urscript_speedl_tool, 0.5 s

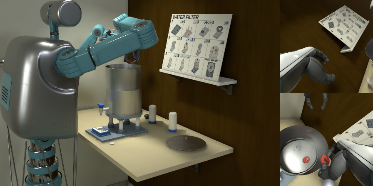R -40 239 1645, -8 99 -9, 68 12 72, 16, tips 17 25 106, 17 68 108, 6 44 65. L -52 206 1924, 50 87 2, -87 50 -4, 46, tips 15 -16 124, 24 -77 125, 6 -78 126. Base. Camera 618, 0 23 97, 100 -1 0

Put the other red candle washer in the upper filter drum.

speedl(in_tool([0.202, 0.051, 0.017, 0.05, 0.04, 0.37]), a=5) # right
rq_move(222) # right
set_thumb([0.000, 0.000, 0.000]) # right
set_index([0.000, 0.000, 0.000]) # right
set_middle([0.000, 0.000, 0.000]) # right
speedl(in_tool([0.000, 0.000, 0.000, 0.00, 0.00, 0.00]), a=5) # left
rq_move(133) # left
set_thumb([0.000, 0.000, 0.000]) # left
set_index([0.000, 0.000, 0.000]) # left
set_middle([0.000, 0.000, 0.000]) # left
set_base([0.000, 0.000, 0.000])
